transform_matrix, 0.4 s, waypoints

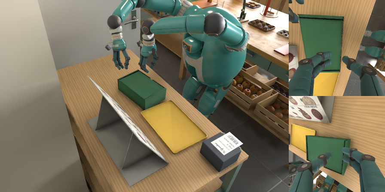R 595 -20 149, 3 43 -90, 32 -86 -40, 26, tips 0 -22 146, 12 21 147, -12 21 147. L 485 69 158, -4 0 -100, -98 -20 4, 26, tips 0 22 146, 12 -20 146, -12 -21 146. Base. Camera 1040 992 888, -38 -66 -65, -87 48 2
right matrix: 0.947 0.321 0.025 0.595 0.278 -0.856 0.435 -0.020 0.161 -0.405 -0.900 0.149; gripper: 0.026; thumb: 0.000 -0.022 0.146; index: 0.012 0.021 0.147; middle: -0.012 0.021 0.147
left matrix: 0.196 -0.980 -0.044 0.485 -0.981 -0.196 -0.002 0.069 -0.006 0.044 -0.999 0.158; gripper: 0.026; thumb: 0.000 0.022 0.146; index: 0.012 -0.020 0.146; middle: -0.012 -0.021 0.146
base: 0.000 0.000 0.000

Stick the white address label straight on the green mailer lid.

left thumb: 0.000 0.022 0.145; index: 0.012 -0.021 0.146; middle: -0.012 -0.021 0.147
base: -0.010 0.018 0.039
